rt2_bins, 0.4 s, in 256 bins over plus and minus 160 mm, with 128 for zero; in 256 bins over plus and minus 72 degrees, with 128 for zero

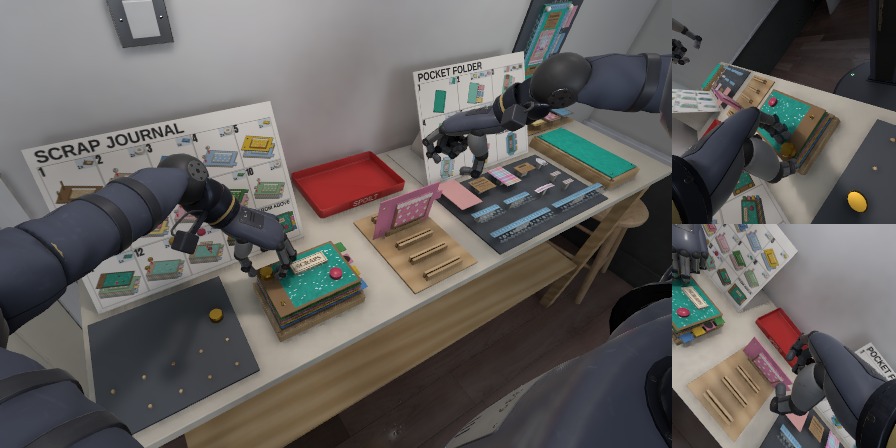R 470 -274 219, 0 0 -100, 94 35 0, 23, tips 16 20 107, 17 74 107, 6 44 74, -10 40 66, -22 39 59. L 512 85 80, 1 0 -100, 43 90 0, 32, tips 15 -23 124, 24 -70 125, 6 -70 126, -10 -40 66, -21 -39 60. Base. Camera 106 206 598, 61 -39 -69, -50 -86 6

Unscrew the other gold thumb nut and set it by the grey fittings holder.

0 128 128 128 128 128 128 193 128 128 128 128 128 128 128 128 128 128 128 128 128 128 128 128 128 128 128 128 45 172 128 128 128 128 128 128 128 128 128 128 128 128 128 128 128 128 128 128
